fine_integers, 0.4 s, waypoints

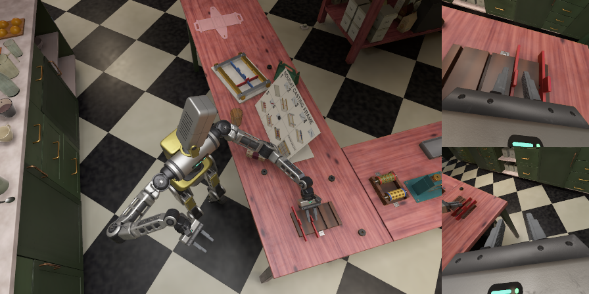R 434 -267 1216, 83 18 -53, 21 -98 0, 46. L 709 246 990, 68 -40 -61, -51 -86 0, 29. Base. Camera 682 -364 2547, -37 33 -87, 71 70 -3
43408,-26667,121588,-26485,-2827,-14710,4633,70927,24590,98989,25387,-6921,12399,2933,0,0,0

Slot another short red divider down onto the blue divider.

43405,-26665,121588,-26486,-2828,-14709,4633,70935,24568,99008,25412,-6860,12423,33,26,6,4
